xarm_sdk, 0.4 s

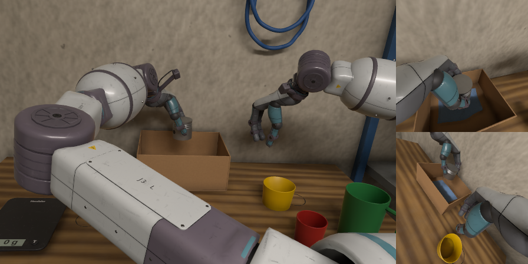R 770 116 1097, 0 -1 -100, 88 47 -1, 26, tips 21 35 153, 30 81 155, 6 82 154. L 919 354 1072, -1 -53 -85, -100 0 1, 58, tips 21 -20 153, 29 -98 154, 6 -99 155. Camera -117 418 1447, 93 -11 -35, -9 -99 7
right.set_servo_cartesian([769.7, 115.5, 1097.3, -179.7, 0.2, 117.9])
right.set_gripper_position(186)
right.move_thumb(21.2, 34.9, 153.1)
right.move_index(30.2, 81.0, 154.7)
right.move_middle(5.7, 81.6, 154.2)
left.set_servo_cartesian([919.3, 354.3, 1071.9, 179.2, -32.1, -89.3])
left.set_gripper_position(415)
left.move_thumb(21.1, -20.0, 153.2)
left.move_index(29.5, -98.1, 154.3)
left.move_middle(5.6, -99.0, 154.6)

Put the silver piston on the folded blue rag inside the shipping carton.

right.set_servo_cartesian([769.2, 115.3, 1097.7, -179.8, 0.2, 117.8])
right.set_gripper_position(190)
right.move_thumb(21.4, 34.9, 153.2)
left.set_servo_cartesian([929.5, 350.4, 1014.1, 179.8, -32.4, -89.4])
left.set_gripper_position(311)
left.move_thumb(22.4, -39.1, 150.1)
left.move_index(29.1, -85.7, 152.6)
left.move_middle(5.9, -91.8, 152.9)
